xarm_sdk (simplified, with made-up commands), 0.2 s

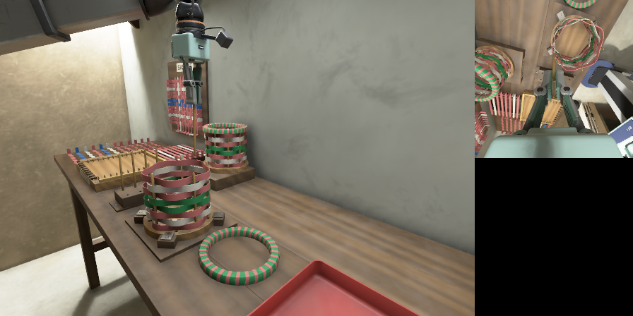R 690 -381 301, 0 0 -100, -95 -31 0, 5. Base. Camera 364 -893 327, 65 71 -28, 74 -67 0
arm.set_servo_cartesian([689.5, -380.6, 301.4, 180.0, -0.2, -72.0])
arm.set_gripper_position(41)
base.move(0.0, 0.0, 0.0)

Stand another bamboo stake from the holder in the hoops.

arm.set_servo_cartesian([690.0, -380.8, 299.4, 180.0, -1.4, -72.0])
arm.set_gripper_position(0)
base.move(-0.1, 0.0, 0.0)
